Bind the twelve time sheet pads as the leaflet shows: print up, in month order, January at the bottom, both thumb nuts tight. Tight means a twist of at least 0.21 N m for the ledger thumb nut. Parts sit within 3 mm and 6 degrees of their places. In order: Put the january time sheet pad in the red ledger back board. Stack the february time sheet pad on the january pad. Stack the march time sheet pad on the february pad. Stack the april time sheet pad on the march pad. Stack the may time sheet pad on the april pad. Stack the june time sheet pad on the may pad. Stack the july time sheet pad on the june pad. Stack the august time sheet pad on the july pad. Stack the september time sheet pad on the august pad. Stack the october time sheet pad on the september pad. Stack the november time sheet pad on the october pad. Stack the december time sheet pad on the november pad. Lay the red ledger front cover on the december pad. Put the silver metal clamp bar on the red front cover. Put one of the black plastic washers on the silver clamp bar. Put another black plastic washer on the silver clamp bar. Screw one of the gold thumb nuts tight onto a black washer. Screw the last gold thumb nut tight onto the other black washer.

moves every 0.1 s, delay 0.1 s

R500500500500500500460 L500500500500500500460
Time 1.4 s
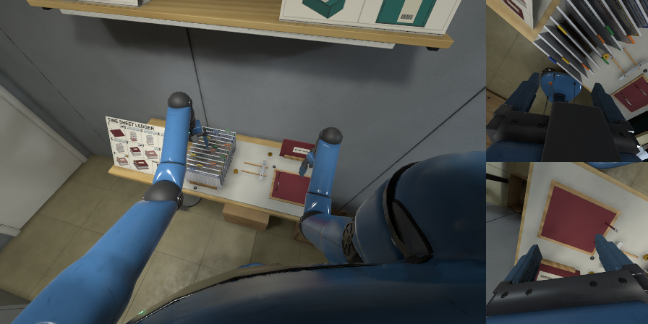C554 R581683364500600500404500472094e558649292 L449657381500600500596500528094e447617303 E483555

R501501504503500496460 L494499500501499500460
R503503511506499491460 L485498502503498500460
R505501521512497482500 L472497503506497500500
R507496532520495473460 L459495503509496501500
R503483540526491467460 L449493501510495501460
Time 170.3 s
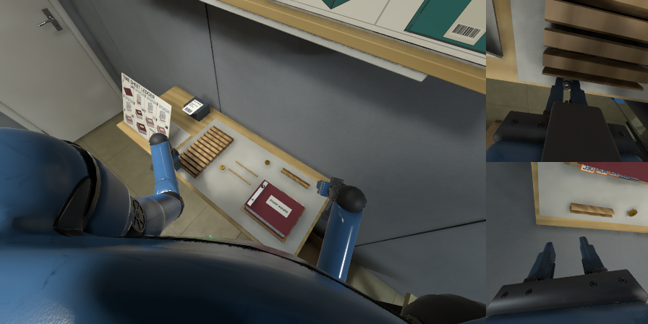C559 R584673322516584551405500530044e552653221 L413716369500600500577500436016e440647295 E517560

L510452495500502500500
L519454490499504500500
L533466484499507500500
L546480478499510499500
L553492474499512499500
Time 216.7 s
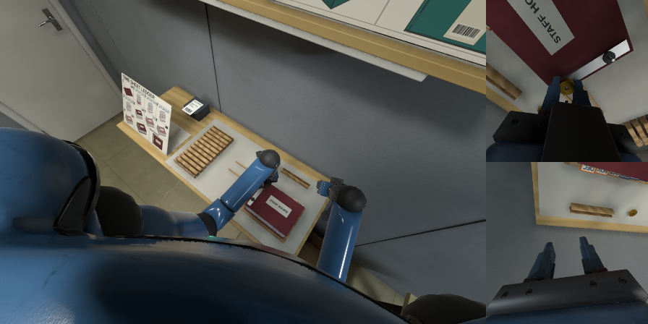C559 R584673322516584551405500530044e552653221 L525698333500600500400500494025e468651278 E517560

L500500499500507500500
L500500499500512500500
L500500499500515500500
L500500499500513500500
L500500499500509500500
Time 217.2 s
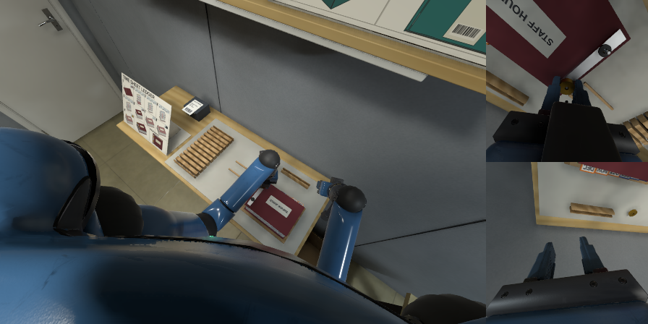C559 R584673322516584551405500530044e552653221 L525698333500600500401500512025e468651278 E517560

L499500499500507500500
L499500499500507500500
L500500499500507500500
L500500499500506500500
L500500499500506500500
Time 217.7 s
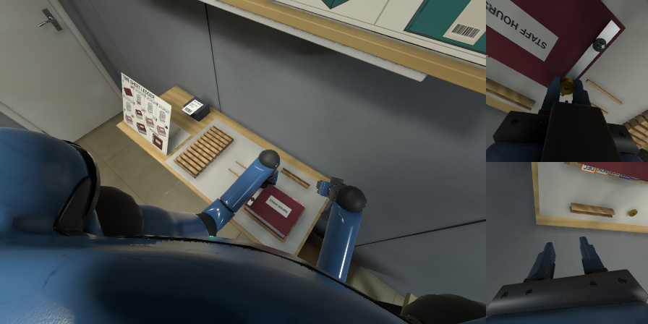C559 R584673322516584551405500530044e552653221 L525698333500600500403500526025e468651278 E517560

L499500499500507500500
L500500500500498500500
hold
hold
L500500500500500500500
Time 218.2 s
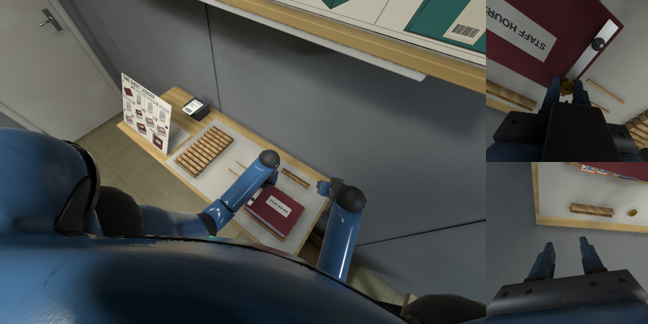C559 R584673322516584551405500530044e552653221 L525698333500600500404500527025e468651278 E517560

hold
L500500500500502500500
L500500500500505500500
L500500500500507500500
hold
hold
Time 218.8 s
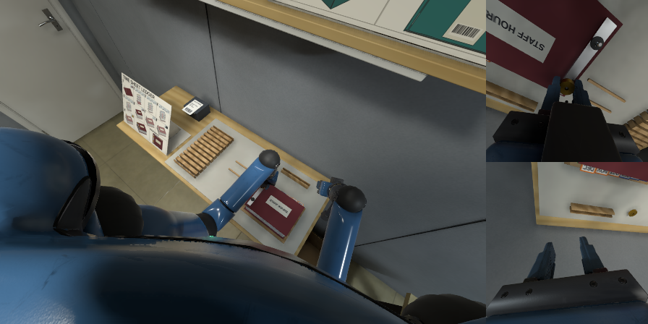C559 R584673322516584551405500530044e552653221 L525698333500600500405500531025e468651278 E517560

hold
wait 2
R495502505498494498500 L500500500500503500519
R489505511495486495500 L500498500
R483509518492477491500 L500491500
R478512523490469489500 L500482500500501500500
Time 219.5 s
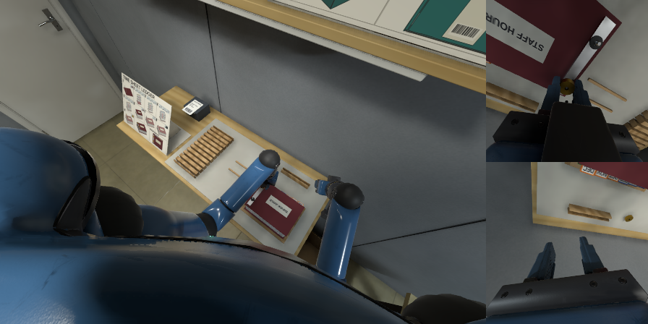C559 R582674324514585550402505520044e553653224 L525698334500600500405500532025e468651278 E517560

R474513526489465488500 L494475503501493499500
R473513527489464488500 L485479506502483497500
R472513527490463489500 L475486510503471496500
R472513527490462489500 L467490514504461495500
R473514528490462490500 L462492516504454493500
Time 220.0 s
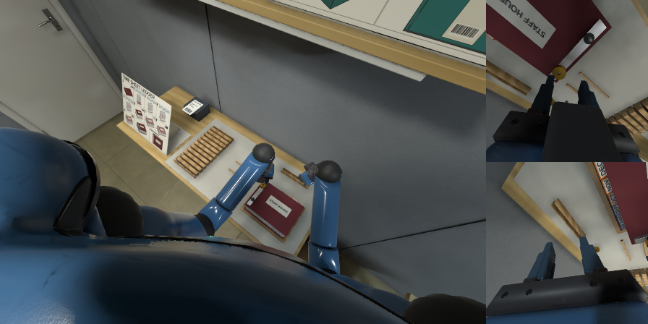C559 R569682339505592538414523454044e556653242 L519689336503600503400503507044e465652277 E517560

R474513528491463491500 L460491516504451492500
R474513528492463492500 L459491516504451492500
R474513527492463492500 L459491516504451491500
R474513527492463493500 L459491517505450490500
R474512527492464494500 L459491517504450489500
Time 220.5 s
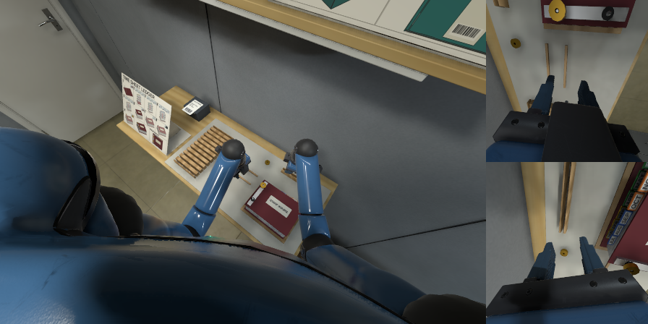C559 R554690354500598522471521407044e555647263 L497684345510598517435520427044e456653269 E517560

R475512527492464495500 L459491516504451488500
R476512526492465496500 L458490517505451488500
R478511523493469497500 L458490517505452487500
R481509521494473498500 L458490517505452485500
R485507517496478499500 L458490516506452484500
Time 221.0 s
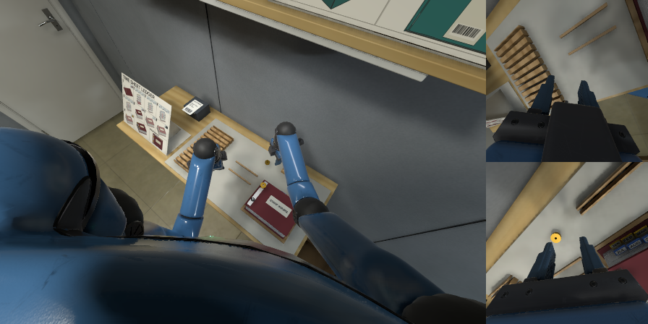C559 R541697369500600506537505407044e549634286 L474678355509593535526532409044e453654262 E517560

R489505512497484499500 L457490517507453484500
R493503507498490500500 L456490517508453483500
R496501504499494500500 L457489517508454483500
L460490515508459483500
L465492513508465485500
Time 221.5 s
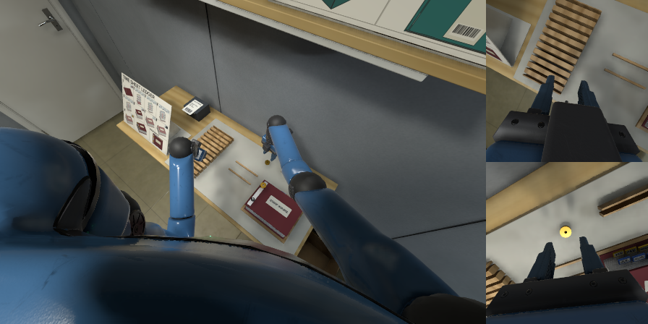C559 R536700375500600499561499421044e546621299 L450673365499586550594517471044e452654262 E517560

L475494509506475489500
L485496506504484494500
L493498503502492497500
L498499500
hold
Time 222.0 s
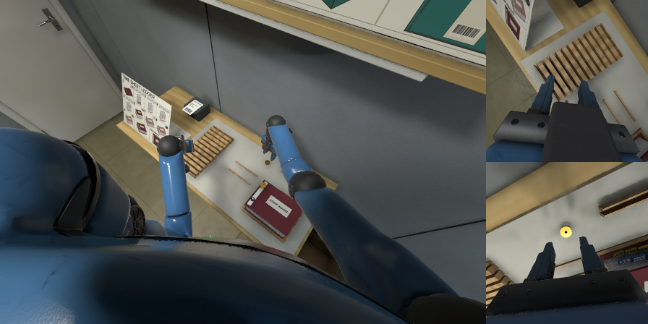C559 R536700375500600499561499421044e546621299 L438670370493582557599500513044e452654264 E517560

hold
R500500500
R500505500e500505500 L500505500e500505499
R500513500e500514500 L500513500e500513499
R500520500e500519500 L500520500e500520499
R500524500e500520501 L500524500e500521498
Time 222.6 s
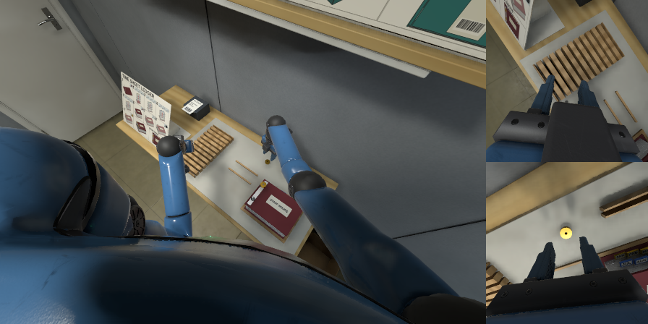C559 R536700376500600499561499421044e546621299 L438671370493582557599500513044e452654264 E517560

R500525500e500519502 L500524500e500521498
R500521500e500520500 L500521500e500521499
R500514500e500523498 L500515500e500520502
Re500515497 Le500512502
hold
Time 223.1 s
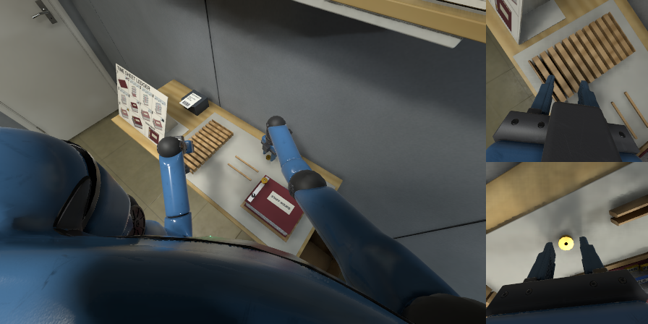C559 R536700375500600499561499421044e546621299 L438671370493582557599500513044e452654263 E517560

hold
L500501499
hold
R500501500
R499506501
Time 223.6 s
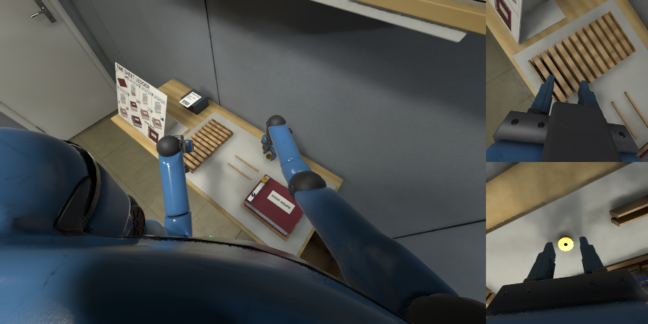C559 R536700375500600499561499421044e546621299 L438670370493582557599500513044e452654264 E517560

R499510501
R499511500
R500510500
R500506500
hold
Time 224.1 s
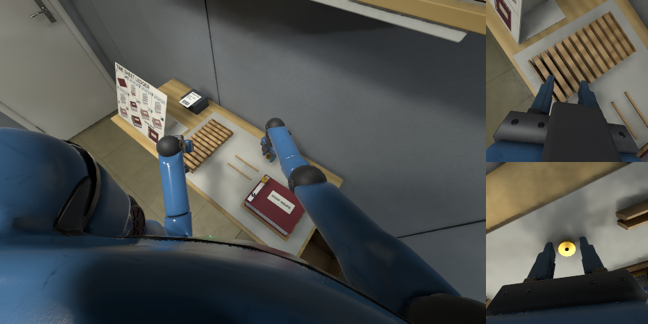C559 R535705376500600499561499421044e545617302 L438670370493582557599500513044e452654263 E517560

hold
hold
R500500500500500500460
R500500500500500500460
R500500500500500500460
hold
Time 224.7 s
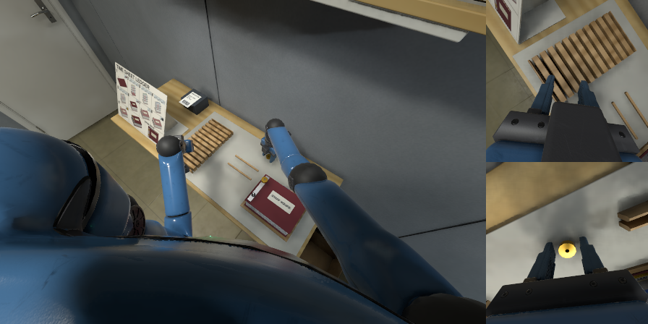C559 R535705376500600499561499421044e545616303 L438670370493582557599500513044e452654264 E517560

hold
R500500500500500500467
hold
hold
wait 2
R500497500e501501498 L500497500
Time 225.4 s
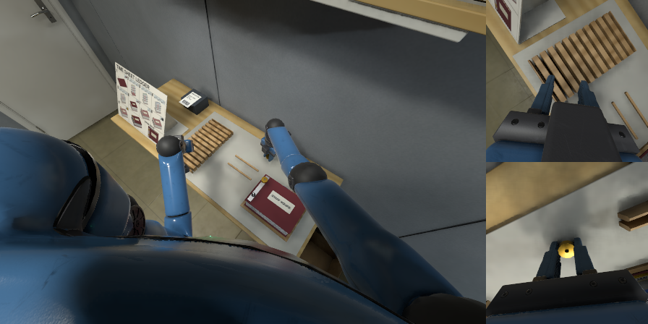C559 R535705376500600499561499421026e545616303 L438670370493582557599500513044e452654264 E517560

R500491500e501495498 L500491500e500492500
R500483499e500486498 L500483500e500484500
R500476499e501482498 L500477499e500479500
R500474499e501483497 L500475499e500478501
R500476499e501482498 L500476499e500479501
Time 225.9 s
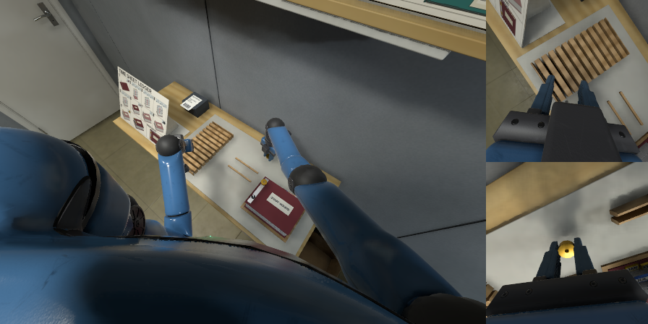C559 R535704376500600499561499421026e545618302 L438669369493582557599500513044e452655264 E517560

R500482500e500477502 L500481500e500480499
R500490500e500477505 L500489501e500484497
R500496500
hold
hold
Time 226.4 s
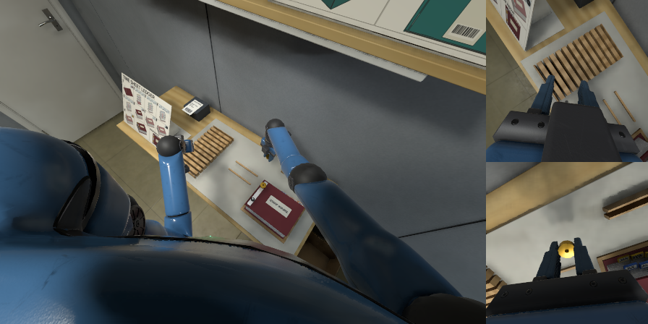C559 R535705376500600499561499421026e545616303 L438670370493582557599500513044e452654264 E517560

hold
hold
R500495500500498500500
R500490500500496500500
R499482497500492500500
R497476493500488500500 L500500499
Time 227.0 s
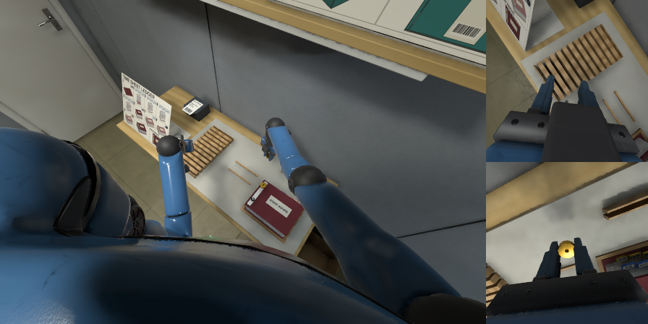C559 R535703376500600499564499423026e545618301 L438670370493582557599500513044e452654264 E517560

R494475484500485500500
R490478474500481500500
R486486461500478500500
R482493450500477500500
R479499444499475500500
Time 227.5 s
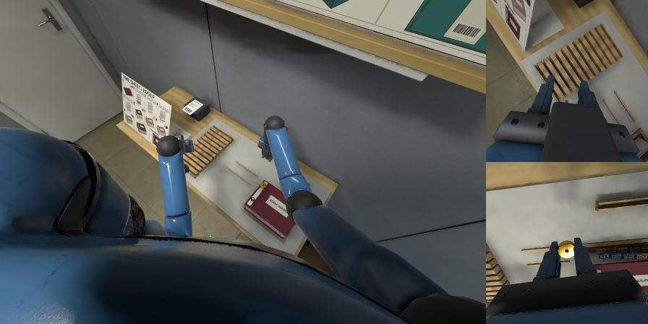C559 R531691365500600501584500446026e545634286 L438670369493582557599500513044e452654263 E517560

R477503442499474500500
R477504440499474500500
R478504441499473500500
R480503446499474500500
R483503454499478500500
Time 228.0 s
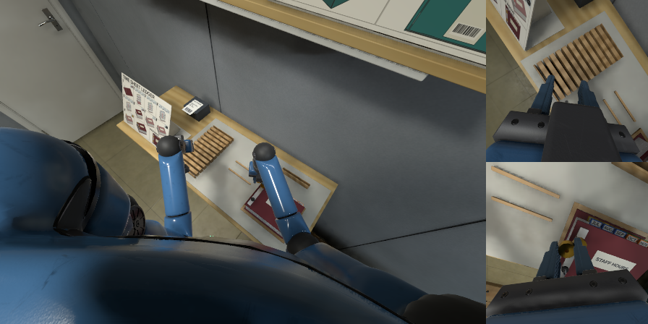C559 R518692334500600501600500492026e545648259 L438670370493582557599500513044e452654264 E517560

R487503466499483500500
R492502479499489500500
R496500490499495501500
hold
R500500500
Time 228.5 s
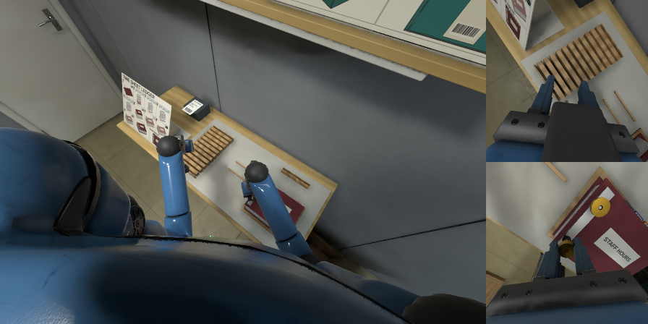C559 R512693318500600500598500519026e546651248 L438670370493582557599500513044e452654264 E517560

hold
hold
R500500500
R500502500
R499503500
R499504499
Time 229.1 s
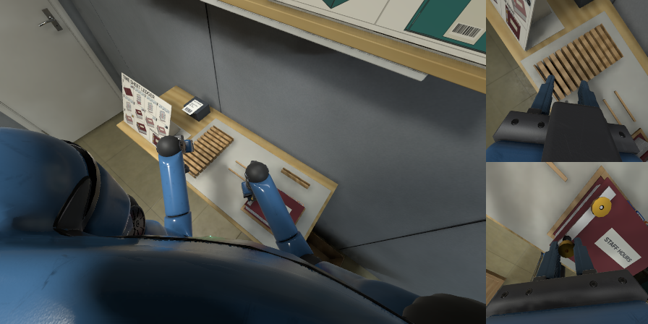C559 R512693318500600500598500519026e547651248 L438670370493582557599500513044e452654264 E517560

R500505500
R500505500
R500505500
R500505500
R500505500
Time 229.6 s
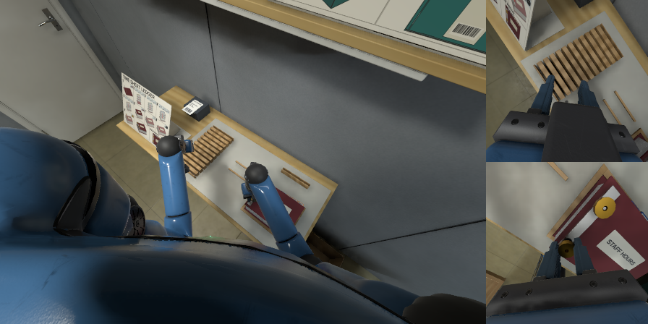C559 R512696318500600500598500519026e547652247 L438670370493582557599500513044e452654264 E517560

R500504500
R500503500
R500502500
R500500500
hold
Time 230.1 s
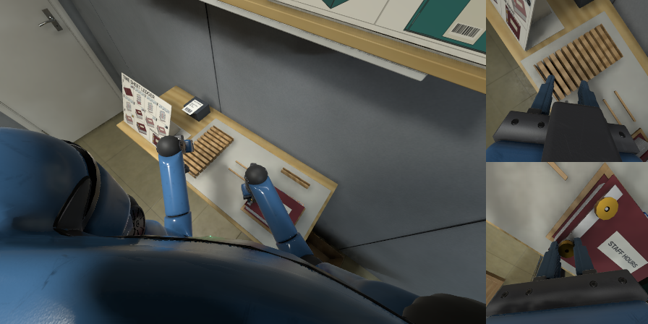C559 R512698318500600500598500519026e547652247 L438670370493582557599500513044e452654264 E517560

hold
hold
hold
hold
R500500500500524500500
R500500500500549500500
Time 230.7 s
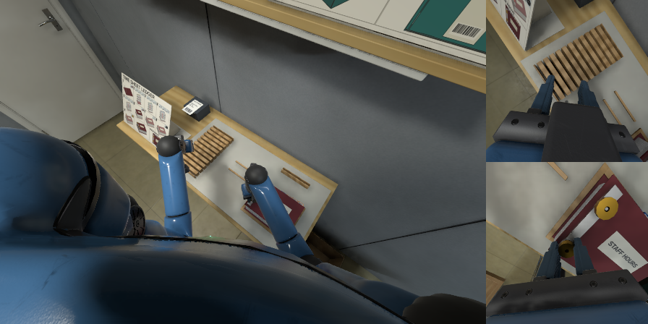C559 R512698318500600500599500515026e547652247 L438670370493582557599500513044e452654264 E517560

R500500500500557500500
R500500500500558500500
R500500500500558500500
R500500500500558500500
R500500500500558500500
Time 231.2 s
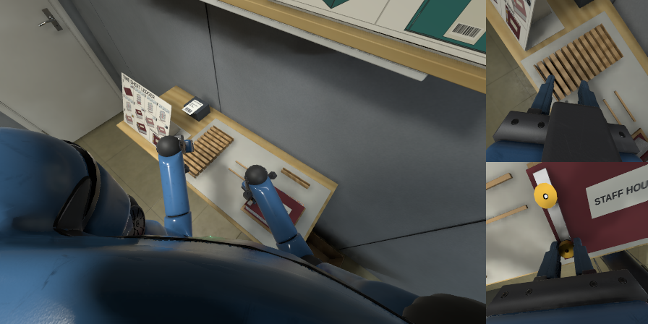C559 R512698318500600500559500419025e547652247 L438670370493582557599500513044e452654264 E517560

R500500500500558500500
R500500500500558500500
R500500500500558500500
R500500500500558500500
R500500499500558500500
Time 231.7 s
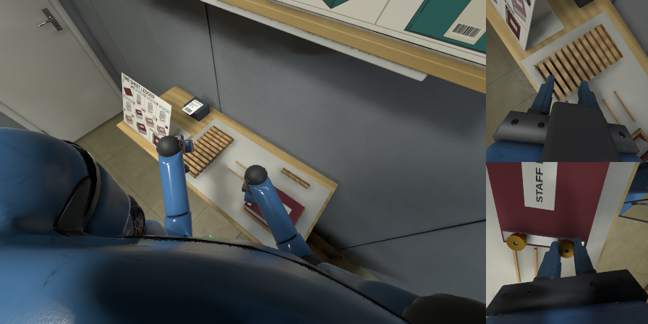C559 R512698318500600500454500411025e547652247 L438670370493582557599500513044e452654264 E517560

R500500499500558500500
R500500499500558500500
R500500499500558500500
R500500499500559500500
R500500499500558500500
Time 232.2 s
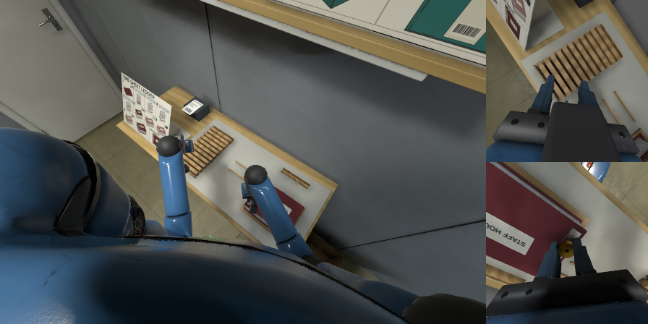C559 R512698318500600500400500501025e547652247 L438670369493582557599500513044e452654263 E517560

R500500499500558500500
R500500499500558500500
R500500499500558500500
R500500499500558500500
R500500499500558500500
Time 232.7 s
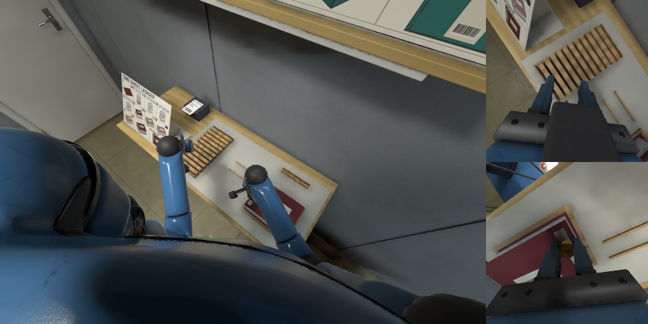C559 R512698318500600500456500590025e547652247 L438670369493582557599500513044e452654263 E517560

R500500499500558500500
R500500499500559500500
R500500499500558500500
R500500500500554500500
R500500500500534500500
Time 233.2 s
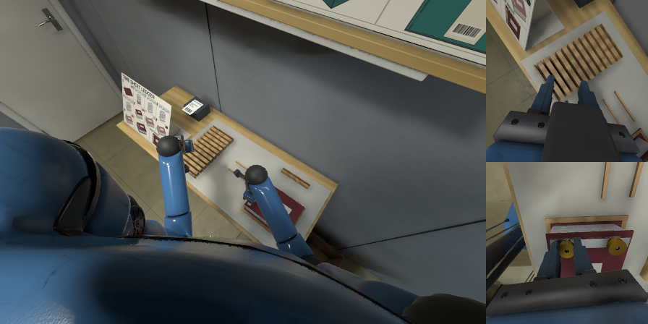C559 R512698318500600500560500580025e547652247 L438670369493582557599500513044e452654263 E517560

hold
hold
hold
R500500500500500500510
hold
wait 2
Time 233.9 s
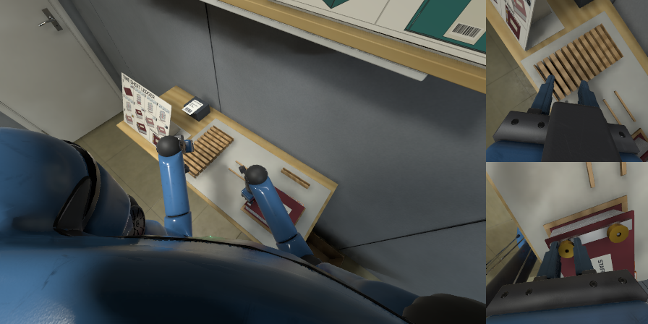C559 R512698318500600500575500567028e547652247 L438670370493582557599500513044e452654264 E517560

hold
hold
R500499500500487500500
R500499500500465500500
R500499500500450500500
R500500499500445500500
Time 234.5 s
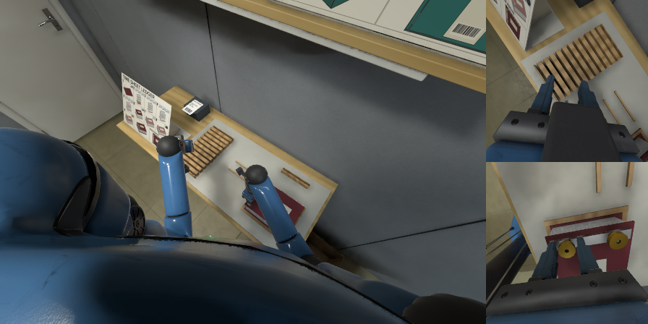C559 R512698318500600500556500583035e547652247 L438670370493582557599500513044e452654264 E517560

R500500499500444500500
R500500500500444500500
R500499500500444500500
R500499500500443500500
R500500500500444500500
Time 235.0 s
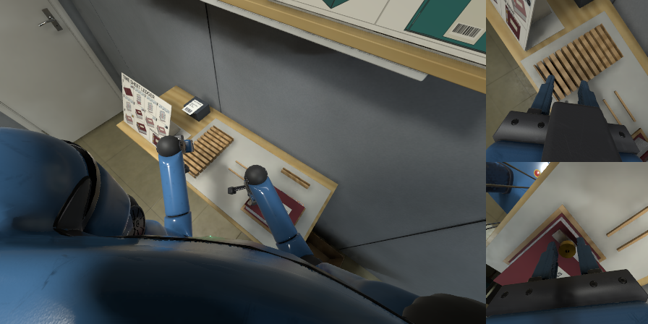C559 R512698318500600500455500589035e547652247 L438670370493582557599500513044e452654264 E517560

R500500500500444500500
R500500500500444500500
R500500500500444500500
R500500500500444500500
R500499500500444500500
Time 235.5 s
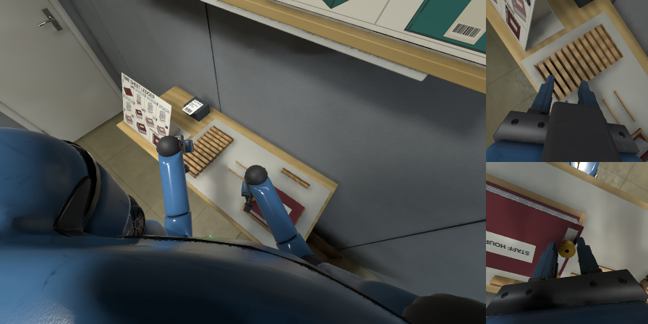C559 R512698318500600500400500504035e547652247 L438670370493582557599500513044e452654264 E517560

R500499500500444500500
R500499500500444500500
R500500499500444499500
R500500500500444499500
R500500500500444500500
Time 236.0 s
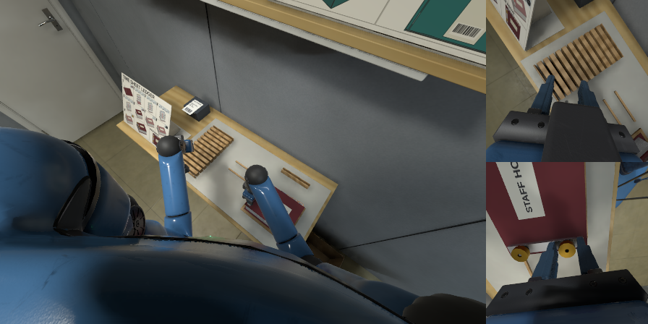C559 R512698318500600500449500414035e547652247 L438670370493582557599500513044e452654264 E517560

R500499500500444500500
R500499500500444500500
R500499500500444500500
R500500500500445500500
R500500500500445500500
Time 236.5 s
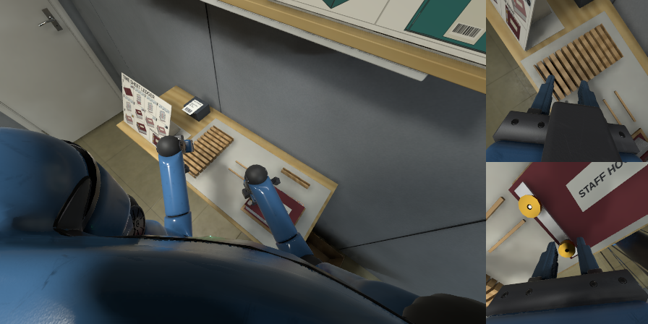C559 R512697318500600500551500414035e547652247 L438670370493582557599500513044e452654264 E517560

R500500500500444500500
R500499500500444500500
R500499500500457500500
R500500500500479500500
hold
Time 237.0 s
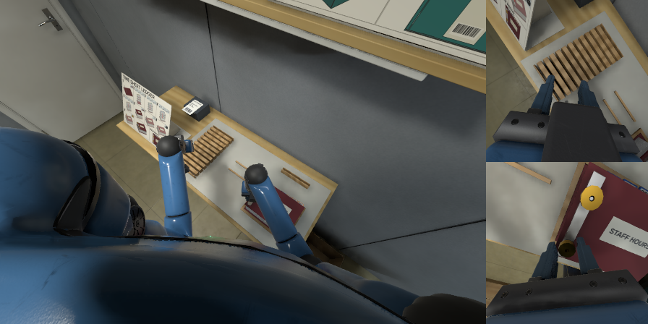C559 R512697318500600500600500495035e547652247 L438670370493582557599500513044e452654264 E517560

hold
hold
R500499499500500500465
hold
R500500500
hold
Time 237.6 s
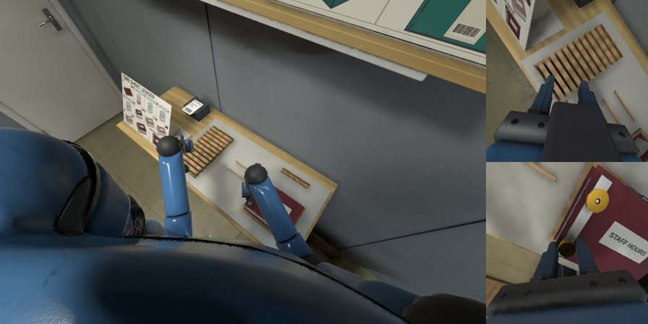C559 R512697318500600500600500500026e547652247 L438670370493582557599500513044e452654264 E517560

hold
hold
R500500500500513500500
R500500500500536500500
R500500500501551500500
